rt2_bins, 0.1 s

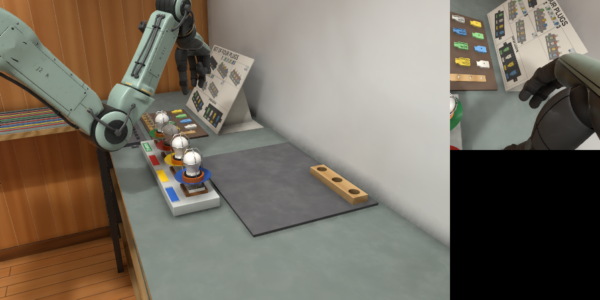R 511 374 239, 0 0 -100, 48 88 0, 69, tips 20 12 149, 31 100 150, 8 100 150, -13 48 80. Base. Camera 419 -762 512, 15 91 -39, 98 -17 -3

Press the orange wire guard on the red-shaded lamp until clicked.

0 128 128 128 128 128 128 101 128 128 128 128 128 128 128 128 128 128 128 128 128 128 128
